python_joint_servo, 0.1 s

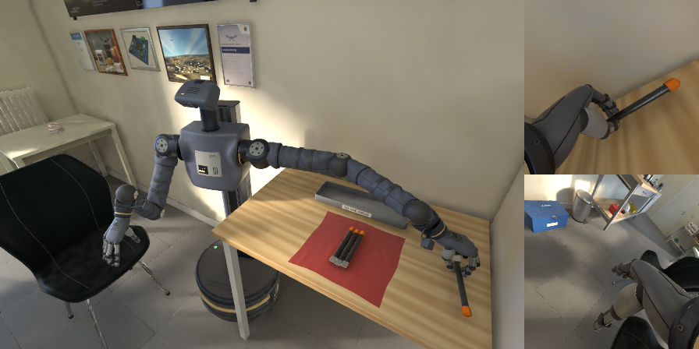R joints 24 12 -12 125 10 -109 18, 500 -184 -6, 0 0 -100, 100 0 0, 96, tips 15 -12 123, 21 106 124, 4 106 125, -13 107 122, -28 104 102. L joints 51 89 -55 45 54 -51 54, 332 927 50, 3 22 -98, -11 -97 -22, 10, tips 14 -34 124, 24 -59 126, 7 -59 125, -10 -43 56, -22 -41 51. Torso joints 586. Base. Camera 996 564 734, -80 -29 -52, -31 95 -6
right.servo_j([0.418, 0.213, -0.217, 2.189, 0.166, -1.910, 0.321])
right.gripper.move(0.096)
right.move_thumb(0.015, -0.012, 0.123)
right.move_index(0.021, 0.106, 0.124)
right.move_middle(0.004, 0.106, 0.125)
right.move_ring(-0.013, 0.107, 0.122)
right.move_little(-0.028, 0.104, 0.102)
left.servo_j([0.888, 1.561, -0.958, 0.794, 0.946, -0.897, 0.948])
left.gripper.move(0.010)
left.move_thumb(0.014, -0.034, 0.124)
left.move_index(0.024, -0.059, 0.126)
left.move_middle(0.007, -0.059, 0.125)
left.move_ring(-0.010, -0.043, 0.056)
left.move_little(-0.022, -0.041, 0.051)
torso.move(0.586)
base.move(0.000, 0.000, 0.000)

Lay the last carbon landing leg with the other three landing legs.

right.servo_j([0.416, 0.214, -0.216, 2.190, 0.167, -1.910, 0.321])
left.servo_j([0.876, 1.583, -0.968, 0.831, 0.955, -0.901, 0.972])
left.gripper.move(0.000)
left.move_thumb(0.018, -0.055, 0.116)
left.move_index(0.022, -0.047, 0.121)
left.move_middle(0.006, -0.051, 0.121)
left.move_ring(-0.010, -0.044, 0.055)
left.move_little(-0.021, -0.041, 0.052)
base.move(0.000, 0.000, -0.001)
